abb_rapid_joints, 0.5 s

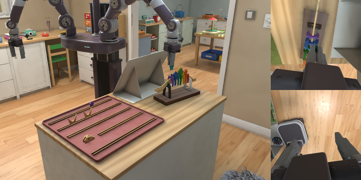R joints 43 21 32 100 0 27 -43, 322 -432 198, 0 0 -100, 0 -100 0, 94. L joints 91 32 23 81 0 44 -115, 56 634 232, 0 -1 -100, -41 -91 1, 5. Torso joints 786. Base. Camera 1382 1152 650, -80 -46 -39, -50 87 0
T_ROB_R: MoveAbsJ [43.0,21.0,31.5,100.4,0.1,27.2,-43.1], vmax, fine, tool0;
T_ROB_R: g_MoveTo 94.0;
T_ROB_L: MoveAbsJ [90.5,31.9,23.1,81.3,0.0,44.2,-115.0], vmax, fine, tool0;
T_ROB_L: g_MoveTo 5.5;
Set_torso [786.4];
Set_base [0.0,0.0,0.0];

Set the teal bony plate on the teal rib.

T_ROB_R: MoveAbsJ [43.0,21.0,31.6,100.4,0.0,27.1,-43.0], vmax, fine, tool0;
T_ROB_L: MoveAbsJ [94.0,36.2,22.7,77.7,-0.4,43.4,-118.7], vmax, fine, tool0;
T_ROB_L: g_MoveTo 0.4;
Set_base [-0.1,0.0,0.0];
